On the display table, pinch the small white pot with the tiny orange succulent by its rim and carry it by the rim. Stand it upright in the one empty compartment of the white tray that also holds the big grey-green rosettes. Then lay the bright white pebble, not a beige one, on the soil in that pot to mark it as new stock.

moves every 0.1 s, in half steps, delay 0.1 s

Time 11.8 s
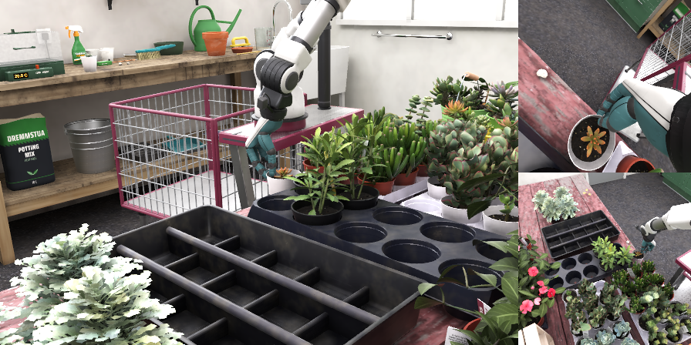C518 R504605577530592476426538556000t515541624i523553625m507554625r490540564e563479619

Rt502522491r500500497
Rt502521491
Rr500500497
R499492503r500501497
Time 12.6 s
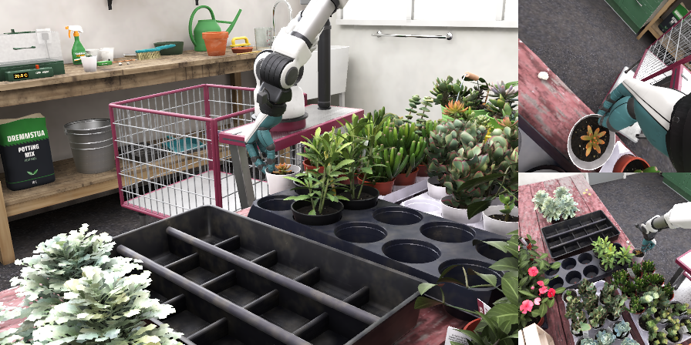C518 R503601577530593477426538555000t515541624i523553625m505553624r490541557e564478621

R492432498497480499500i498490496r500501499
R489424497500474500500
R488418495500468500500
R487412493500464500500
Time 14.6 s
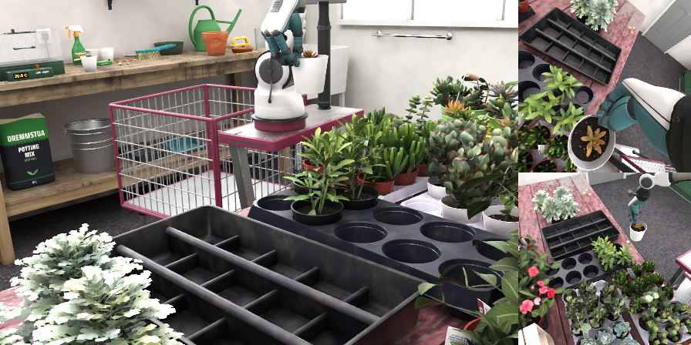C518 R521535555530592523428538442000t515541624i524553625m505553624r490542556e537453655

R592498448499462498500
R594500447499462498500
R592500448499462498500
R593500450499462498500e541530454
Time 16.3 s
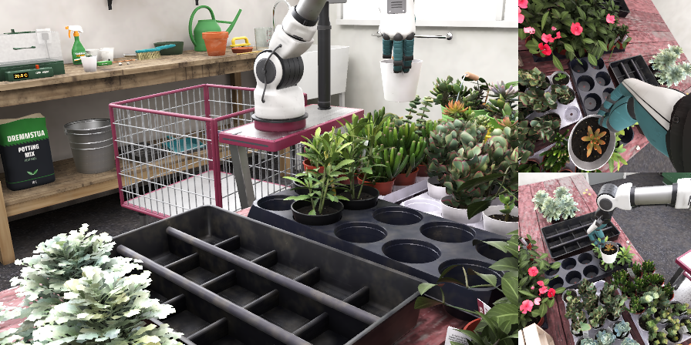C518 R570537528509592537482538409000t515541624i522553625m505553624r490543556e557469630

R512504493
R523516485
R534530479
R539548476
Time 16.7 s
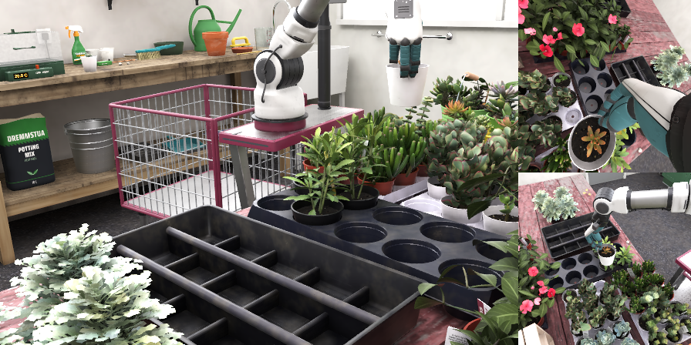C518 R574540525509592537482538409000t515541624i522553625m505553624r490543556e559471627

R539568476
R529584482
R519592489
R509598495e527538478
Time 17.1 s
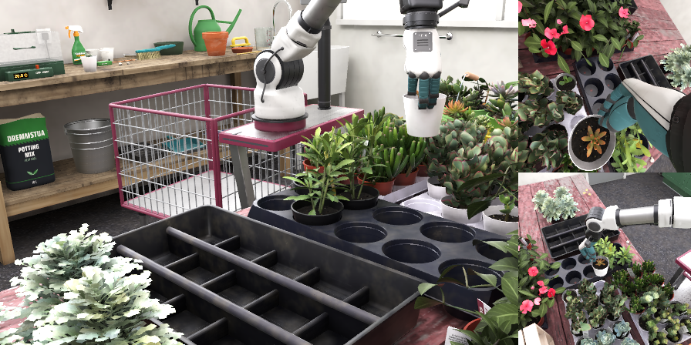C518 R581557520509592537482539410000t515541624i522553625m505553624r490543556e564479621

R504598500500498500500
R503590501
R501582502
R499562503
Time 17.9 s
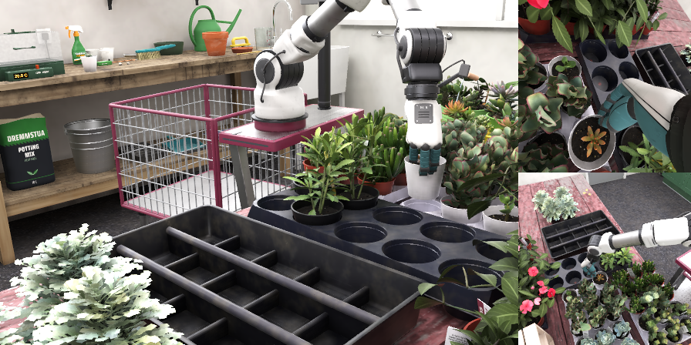C518 R583588519509592538483539409000t515541624i522553625m505553624r490543556e571490613

hold
hold
Ri497491496
hold
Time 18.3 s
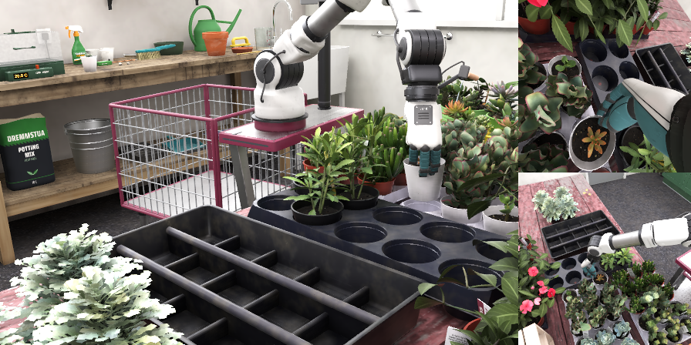C518 R583588519509592537483538409000t515541624i524552624m506553625r490543556e571490613

R499498503
R501504502
R501514502
R503524501
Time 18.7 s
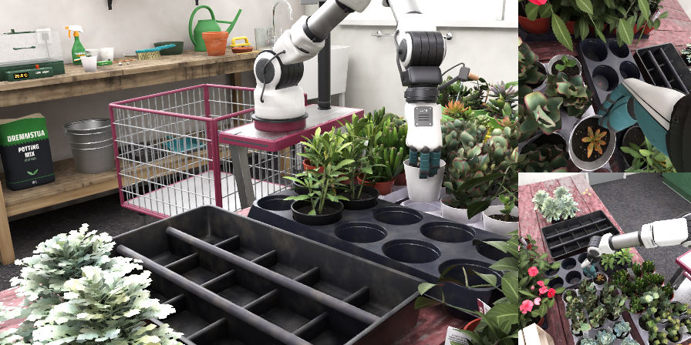C518 R583589519509592537483538409000t514541624i523552624m506553624r490543556e571491613

R501532502
R501536502
R501534502
R501530502
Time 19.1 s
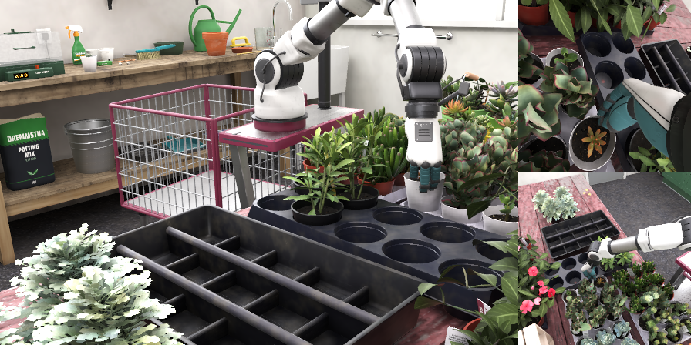C518 R583597519509592538483539409000t514541624i523552624m506553625r490543556e572494611

R499524503
R499518503
R499512503
R499506503
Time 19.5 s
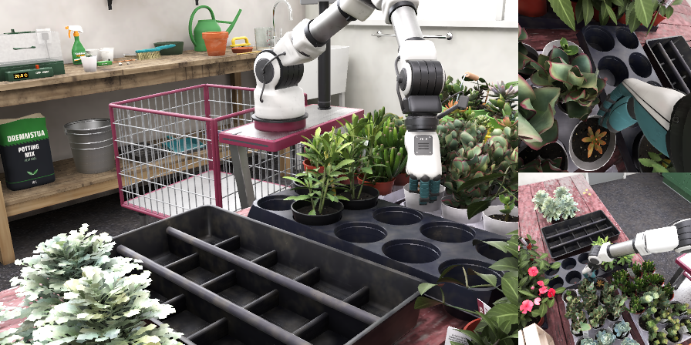C518 R583603519509592537483538409000t514541624i523552624m506553625r490543556e573497609

R499502503
hold
hold
R501496502t501516493i499493497m500492496
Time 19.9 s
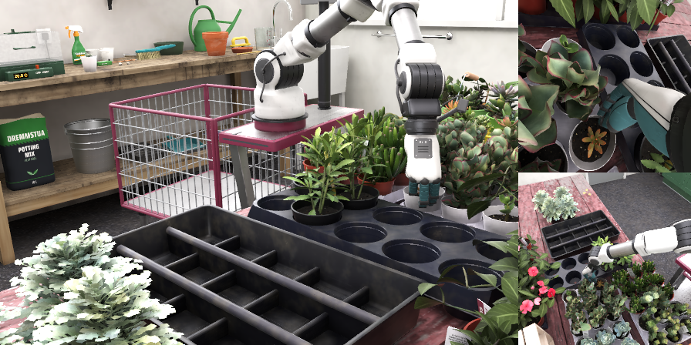C518 R583604519509592537483539409000t514541624i523552624m506553625r490543556e573498608

Rt500506498i500498499m500497499
Rt500499500i500501500m500501500
Rt500497500i500503500m500503500
hold
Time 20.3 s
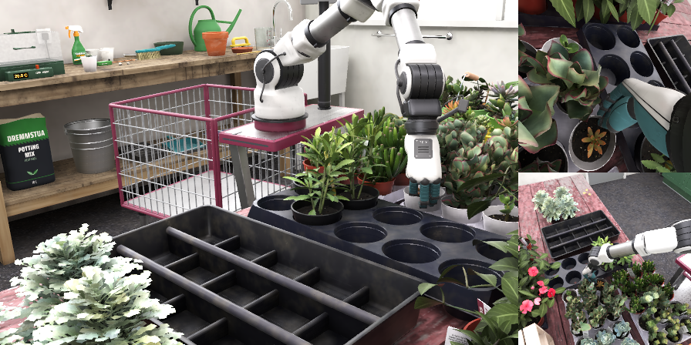C518 R583604519509592538483539409000t515539624i523554625m506554625r490543556e573498608

hold
hold
R499494503t500499500i500501500m500501500r500498504
R499492503i500502501r500497506
R499486503m500501501r500497507
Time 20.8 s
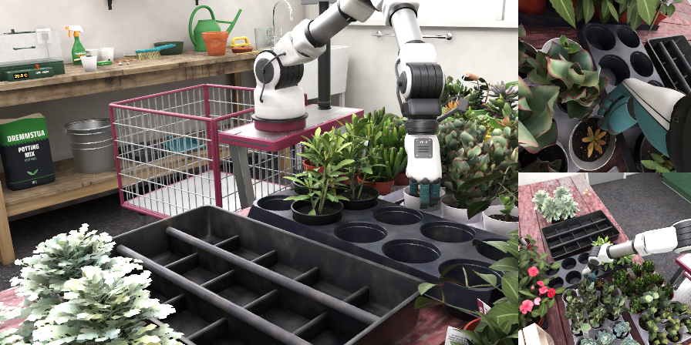C518 R583604519509592538483539409004t514537624i523556624m506556625r490543557e573498608

R501478502t501499501r500499505
R500464500r500500504
R498452501
R499434503e498480517
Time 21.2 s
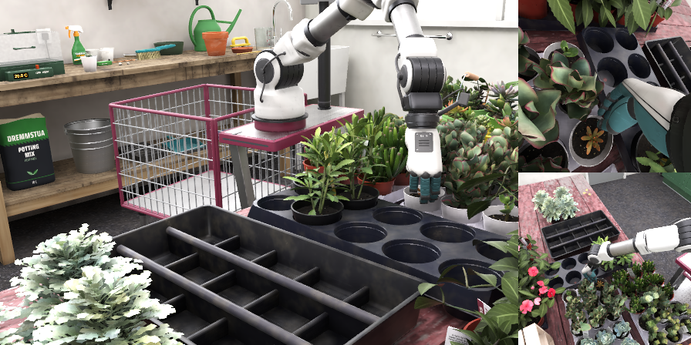C518 R583600519509592538483539409007t515536625i524557625m506558626r490540564e572496609

R500420504
R500404504
R497392504499502498500
R496386505495502496500m500501500
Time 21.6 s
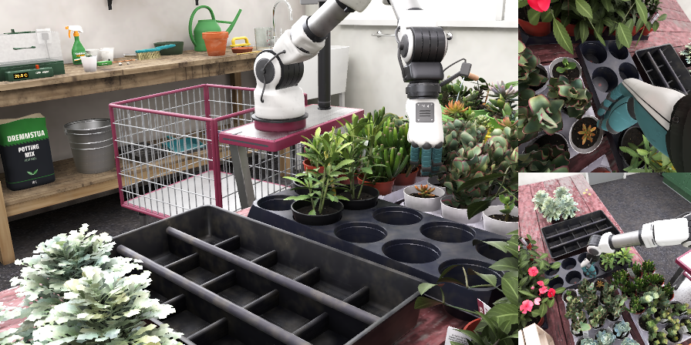C518 R583584519509592537483538409007t515536625i524557625m506557626r490540566e571489614

R492388509492502493500
R486394512487504489500
R485404513485506486500
R486420512485506486500
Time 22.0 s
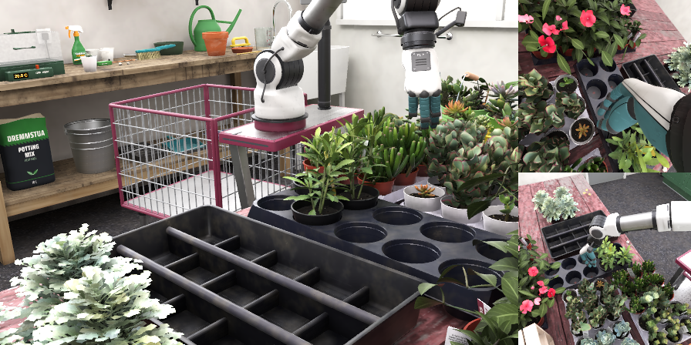C518 R582560520515594531482534407007t515536625i524557625m506558626r490540566e564478622

R488440511487504489500
R492464509492504493500
R496478505495502496500
hold
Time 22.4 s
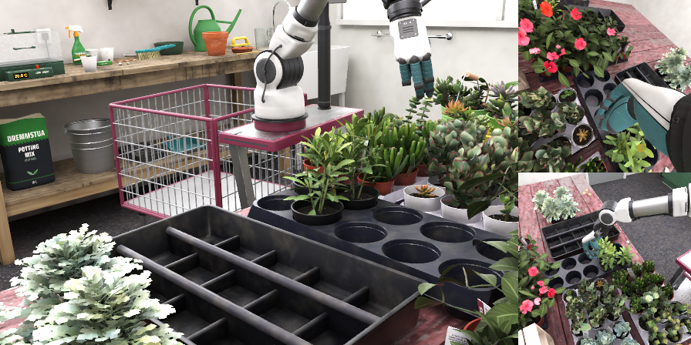C518 R580547521524595522482527405007t515536625i524557625m506558626r490540566e558469630

R499494503499500498500
hold
hold
Rt499499500i500503501m500499499
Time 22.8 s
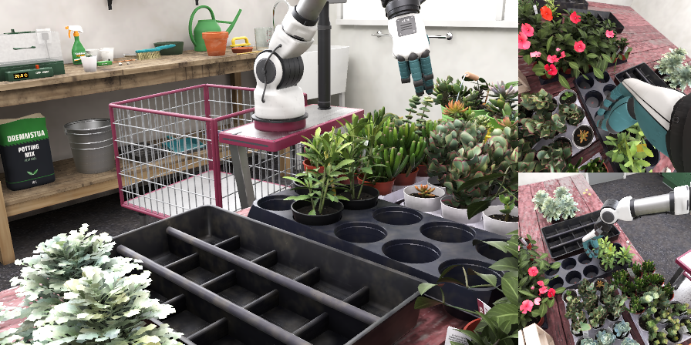C518 R579547521525594521482526405007t515536625i524557625m506558626r490540566e557469630

Rt499489502i500515503m500493494
Rt499472502i498531502m499483475
Rt500460500i495539499m500485460
Rt501464497i492534496m500493459
Rt501476496m501500475
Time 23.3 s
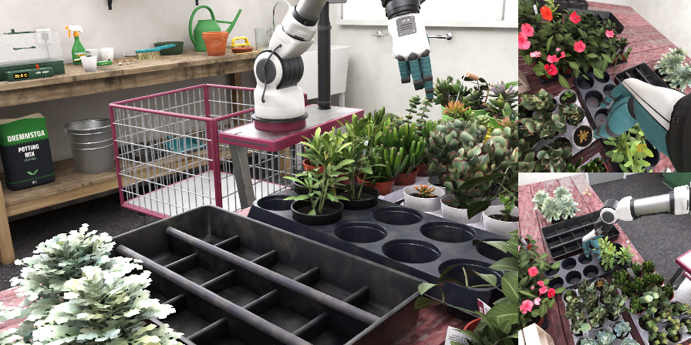C518 R579547521525594521482526405038t514512627i522586628m505542601r490540566e557469630

hold
Rm501501496
hold
hold
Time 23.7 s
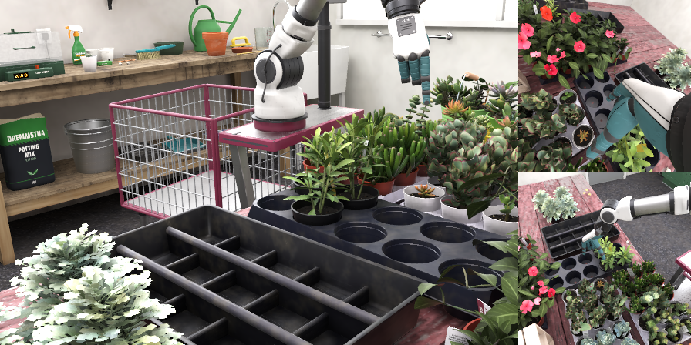C518 R579547521525594521482526405071t515488623i516604624m506543575r490540566e557469630

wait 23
R490496506t500516501i500488501
R480496509e498496505
R461496513498502501500t500514501i500487501
R444496518497504499500t499511500i499489500
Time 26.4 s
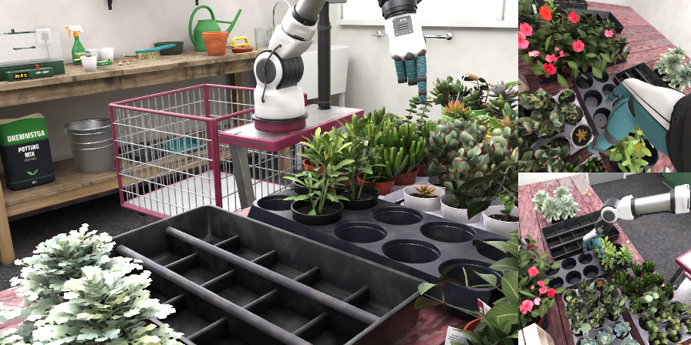C518 R577547521525594521482526405054t515500625i516594626m507543574r490540566e557468631

R422494521496506500500t499513500i499488500
R411494525496506500500t500513500i500490500
R401494528496506500500t500511500i500489500
R397494528496506500500t500505500i500493500
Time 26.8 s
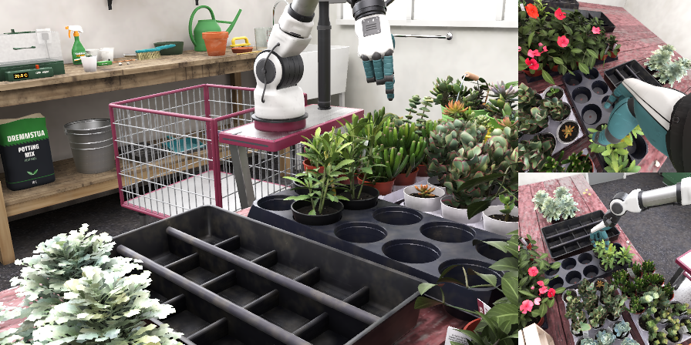C518 R561546525526595517478523405033t515514625i515581626m507543574r490540566e549463635

R395494529496506500500t500504499i500493499m500500499
R395494529496506500500t500501500i500495500m499500500
R395494529494506501500t500503500i500497500
R392496529494506501500t501506499i501492499m500500499
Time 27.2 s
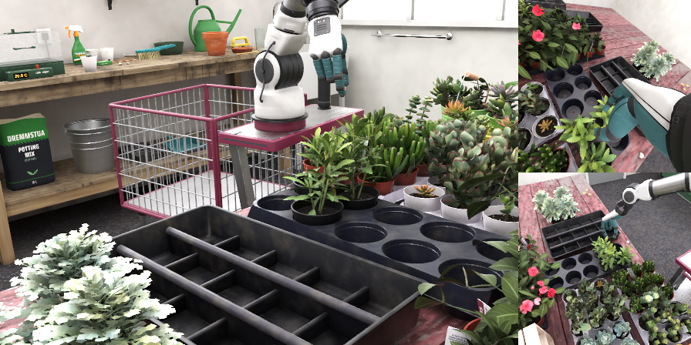C518 R539546530527595513474520406023t515520624i515572625m506543574r490540566e538457640

R397496528496506500500t500502500i500499500m500501500
R393494530496506500500
R395496529496506500500
R395500529496506500500
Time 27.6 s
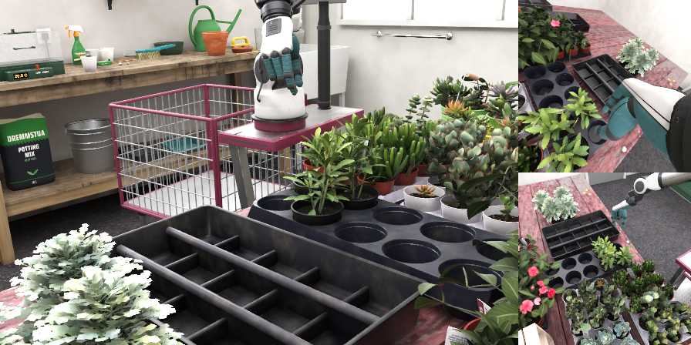C518 R515546536528596508469516406019t515523624i515570625m506544574r490540566e527453644

R397508528494506501500
R398516530494508501500
R402530530494508501500
R411546530494508501500
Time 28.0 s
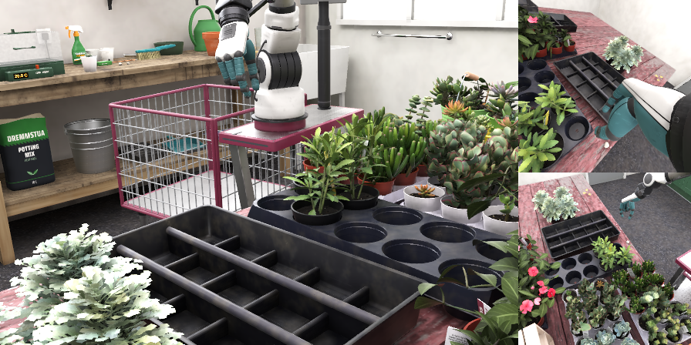C518 R492548541528596502465512407020t515522624i515571626m506544574r490540566e519452645

R422564528494510501500e477510467
R437576526491510500500e473514460
R451588523491510500500
R462596522491510500500
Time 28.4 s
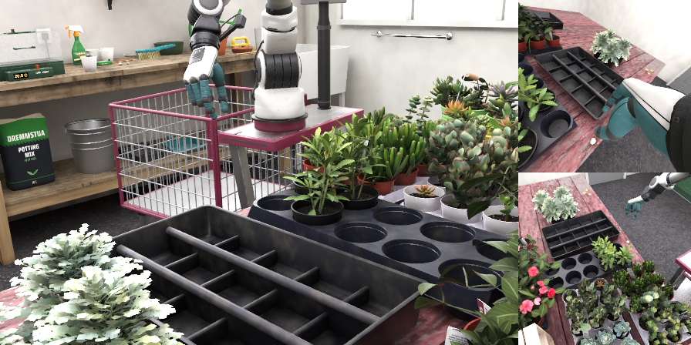C518 R476562546528596495459508409020t515522624i515571626m506544574r490540566e513454639

R476600518494508501500
R484600516494508501500
R486602512494506501500
R488598511494506501500
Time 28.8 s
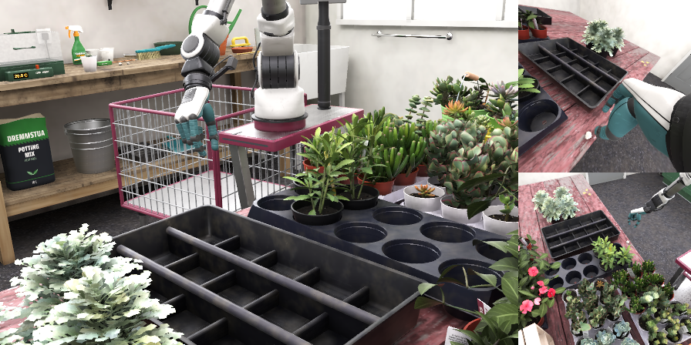C518 R469584549528596489452504412020t515522624i515571626m506544574r490540566e506461625

R492590509494506501500
R492578507
R494556506498502501500
R496538505
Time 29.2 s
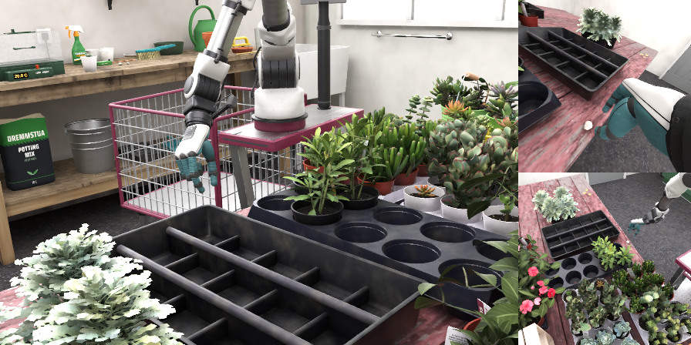C518 R467605551527595485449500414020t515522624i515571626m506544574r490540566e507474606

R499518503
R501506502
hold
hold
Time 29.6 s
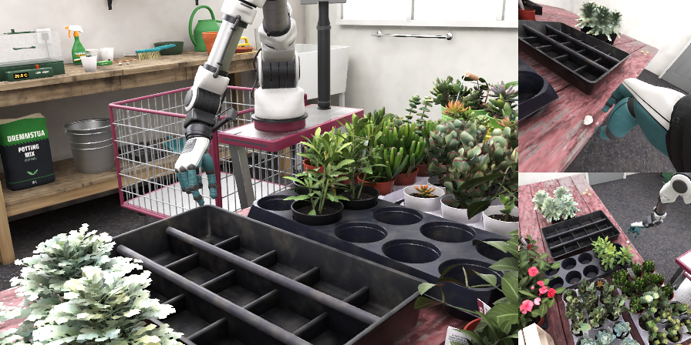C518 R467611551526595484449500414020t515522624i515571626m506544574r490540566e508479600

hold
R503500498
R508504493499502498500
R513510490499504498500
R516516488500504500500
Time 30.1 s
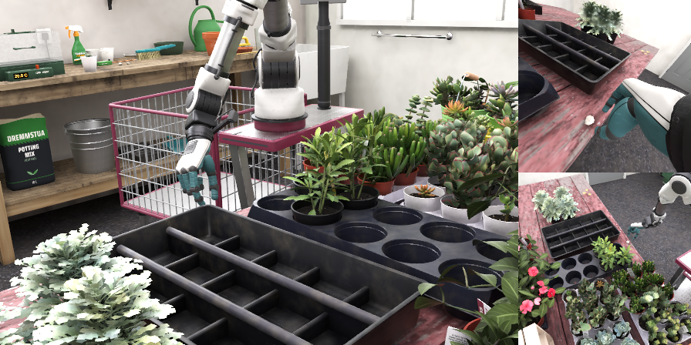C518 R468612550527595484448500414020t515522624i515571626m506544574r490540566e508480600

R518520487500504500500
R515522489
R512520493498502501500
R507518496t500505500i500494500
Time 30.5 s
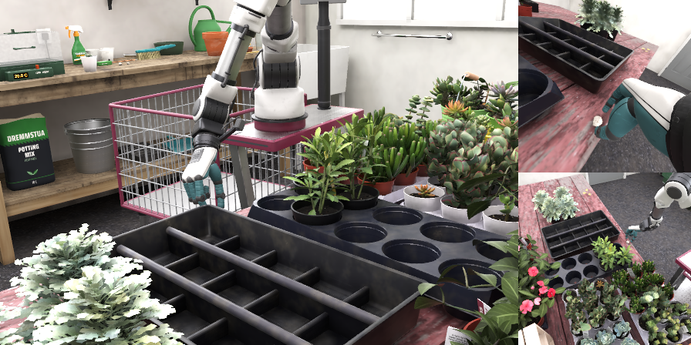C518 R471616547526595484446500416020t515522624i515571626m506544574r490540566e512484595

R504514500
R503510501i500494500
R501504502t500504500i500494500
Rt500504500i500499500
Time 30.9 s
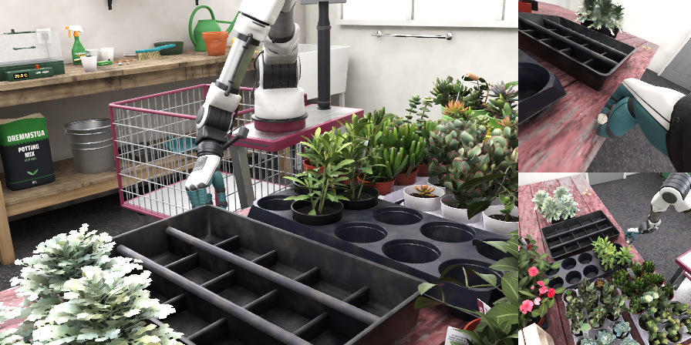C518 R472620546526595483446500416013t515527624i515566626m506544574r490540566e514488592

Rt500504500
Rt500501500i500496499
Rt500503499i500493498m500500498r500500498
Rm500500497r500500497
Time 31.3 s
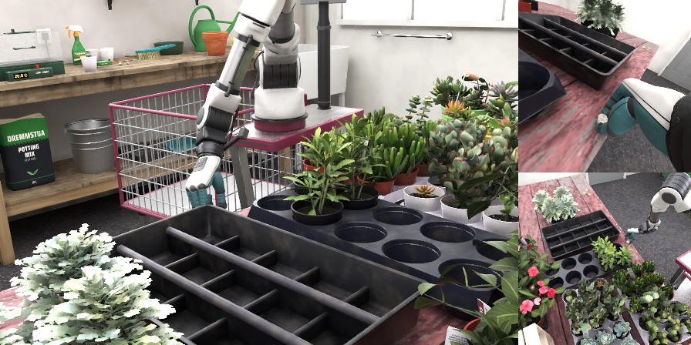C518 R472620546526595483446500416010t515529625i516564626m506544574r490540566e514488592

Rt501505499i501494499m500500497
Rm500500497r500500497
Rt500505499m500500497r500501498
hold
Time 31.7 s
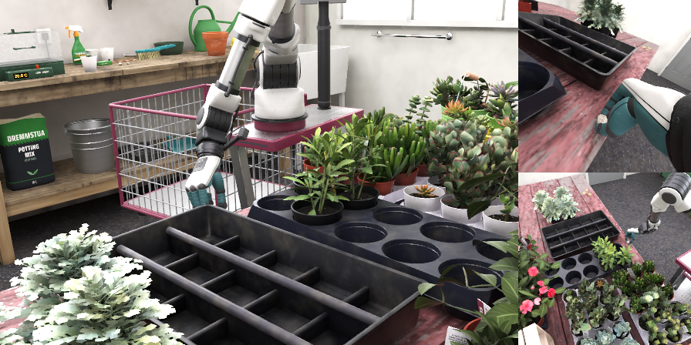C518 R472620546526595483446500416010t515528625i516562626m506544570r490540562e514488592

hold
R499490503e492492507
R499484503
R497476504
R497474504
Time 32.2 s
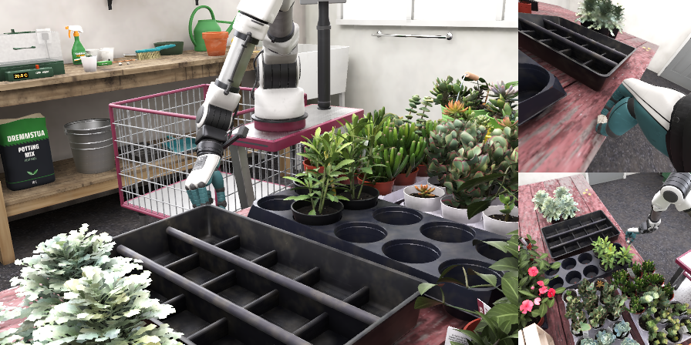C518 R472619546526595483446500416010t515528625i516562626m506544569r490541561e513487593

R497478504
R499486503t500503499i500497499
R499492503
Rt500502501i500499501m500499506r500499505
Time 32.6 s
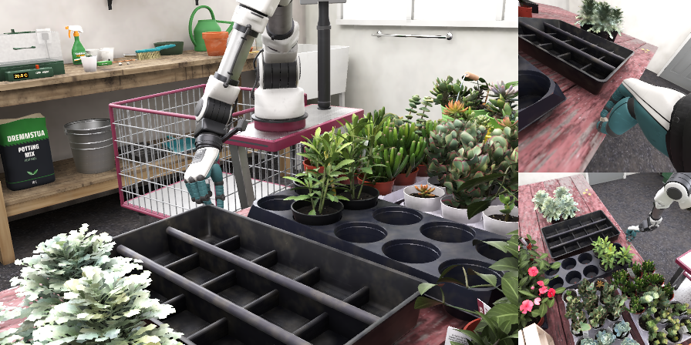C518 R472615547526595483446500416003t515533624i516557624m506544569r490541561e513483596

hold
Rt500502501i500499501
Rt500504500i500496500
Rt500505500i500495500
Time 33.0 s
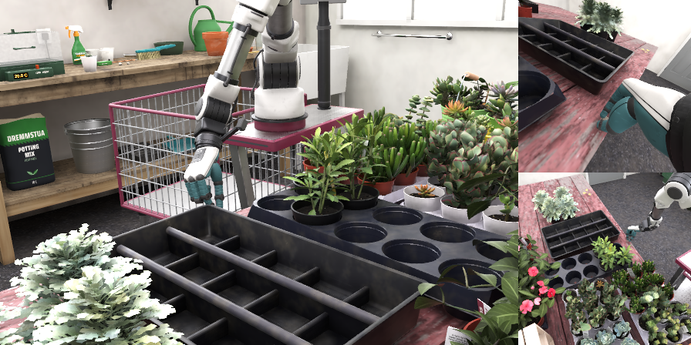C518 R472615547526595483446500416000t515535624i516556625m506543574r490540566e513483596

Rt500499500i500499500
Rt500484500i499520500
Rt500483500
Ri499517500
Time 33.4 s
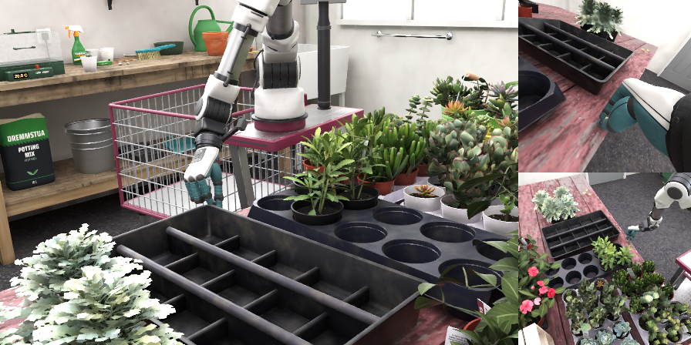C518 R472615547526595483446500416000t515534625i516556626m506543575r490540566e513483596

Rt500494500
hold
hold
hold
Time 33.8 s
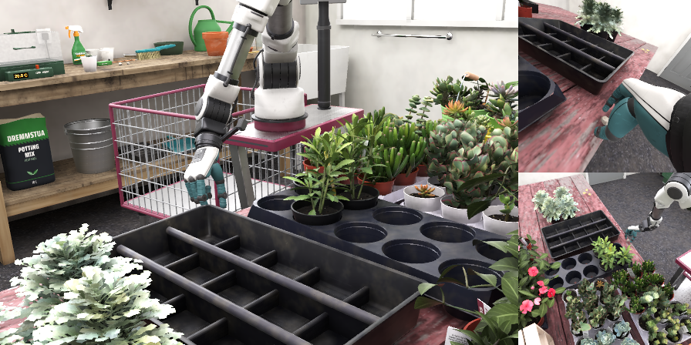C518 R472615547526595483446500416023t515521625i515573626m506543575r490540566e513483596

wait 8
R499496503500502500500t500503499i500497499
R498496501501506502500t500506499i500494499m500500498r500500499
R496498500502510503500t500505500i500496500m500501500r500500501
R496498500505514504500i500497500m500500499r500500499
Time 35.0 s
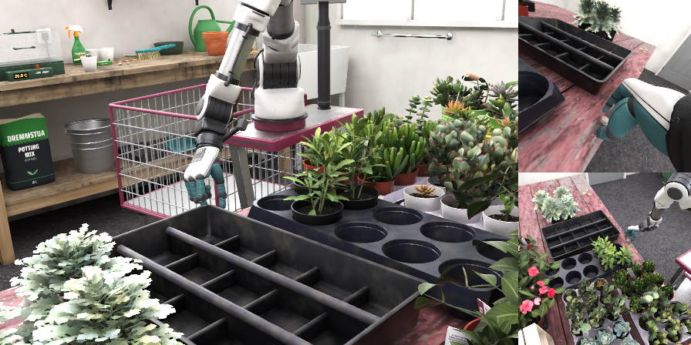C518 R472615546525595483443500418017t515524624i515569625m506543574r490540565e514483596

R496498500506520506500i499500500m500500501r500500501
R496498500507524508500t500503499i500496499m500500499r500500499e554510495
R493500499509526508500t500499500i499500500m500500501r500500501e566520490
R492500498507524508500t500499500i500501500e565524489
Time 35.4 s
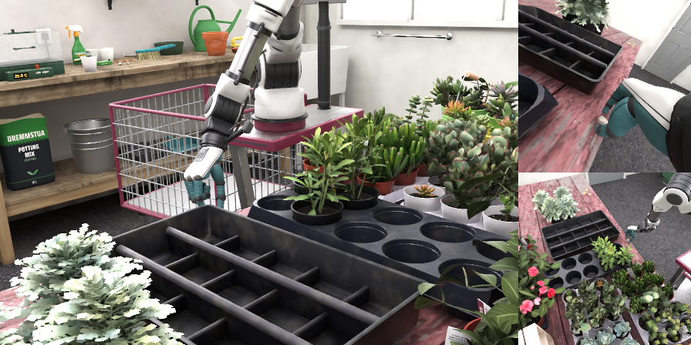C518 R470616546518597484431501427013t515527624i515567625m506543573r490540566e522484596

R495500498504520507500e554524490
R496506500505514504500e544526489
R497512502504508503500
R498516501501504502500t500504500i500496500
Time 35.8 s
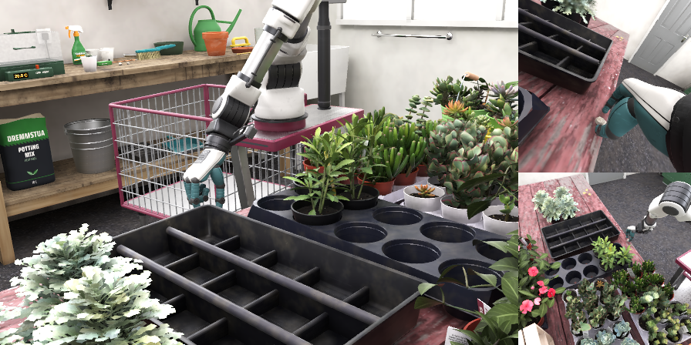C518 R469617546512598486422501437016t515525624i515569625m506543574r490540566e533489594

R498514501e522528485
R499510503t500504500i500496500
R501504502t500504500i500496500
Ri500496500
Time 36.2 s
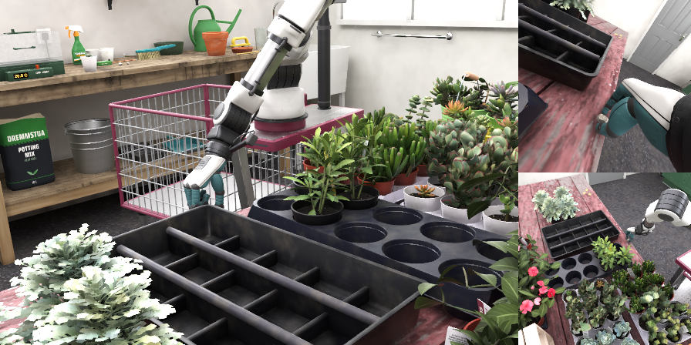C518 R468621546511598486422500438010t515529624i515565625m506543574r490540566e537494591

Rt500503500i500496500
Rt500504500i501495500
Ri501495500
Rt499500500i500499500
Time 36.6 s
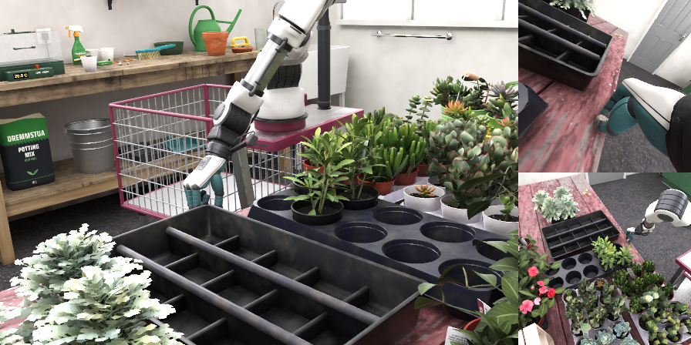C518 R469621545511598486422500438005t515533624i516561626m506543574r490540566e537494591

Rt500503499i500496498m500500498r500500498
Rm500500497r500500497
Rt501506499i501495499
Rm500500497r500500497
